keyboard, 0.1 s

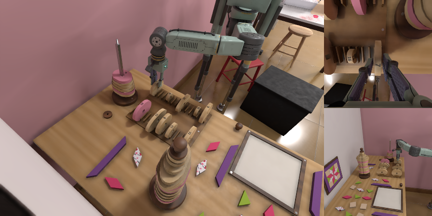R 9 616 705, 0 100 0, -82 0 57, 25. Base. Camera 695, 4 76 65, 100 -6 0

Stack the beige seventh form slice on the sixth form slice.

-
